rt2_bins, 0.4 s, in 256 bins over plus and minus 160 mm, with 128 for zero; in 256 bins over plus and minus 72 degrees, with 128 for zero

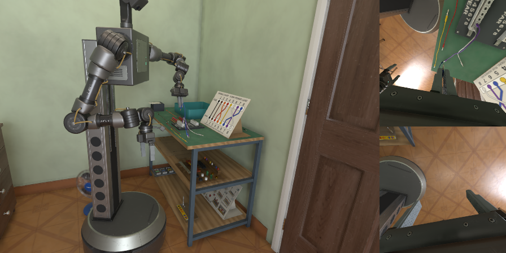R 225 -273 805, 11 -19 -98, 56 -80 22, 110. L 342 223 970, 14 -42 -90, 87 49 -9, 5. Base. Camera 459 -1265 1265, -3 96 -28, 100 5 5

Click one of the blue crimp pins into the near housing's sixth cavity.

0 128 128 128 128 128 128 0 104 189 103 121 111 131 254 128 128 128
